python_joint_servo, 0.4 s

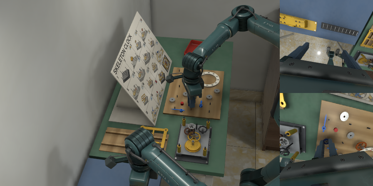R joints 88 47 -98 106 -94 82 -145, 441 -197 48, 0 0 -100, 42 -91 0, 15. L joints 97 51 -88 85 94 -97 34, 515 307 172, 0 0 -100, 0 -100 0, 110. Torso joints 340. Base. Camera 323 913 1139, 21 -70 -68, -97 -22 -7
right.servo_j([1.527, 0.822, -1.705, 1.858, -1.645, 1.424, -2.532])
right.gripper.move(0.015)
left.servo_j([1.689, 0.893, -1.537, 1.487, 1.634, -1.701, 0.600])
left.gripper.move(0.110)
torso.move(0.340)
base.move(0.000, 0.000, 0.000)

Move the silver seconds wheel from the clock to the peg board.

right.servo_j([1.559, 0.812, -1.683, 1.869, -1.612, 1.463, -2.528])
